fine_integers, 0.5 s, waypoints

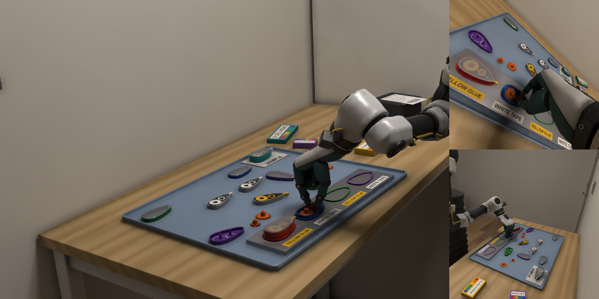R 277 -388 39, 0 0 -100, 20 -98 0, 0, tips 16 36 124, 16 58 126, 7 44 66, -10 41 59, -21 40 54. Base. Camera 1127 418 546, -58 -75 -31, -77 63 -8
27728,-38800,3871,-31222,-3224,8,1,1614,3574,12439,1596,5752,12581,668,4397,6593,-971,4120,5928,-2139,4042,5364,0,0,0

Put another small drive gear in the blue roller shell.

27785,-38761,3945,-31222,-3223,7,1169,1565,2785,12440,1487,6565,12569,621,4505,7093,-970,4117,6293,-2093,3892,5672,-32,-14,-1
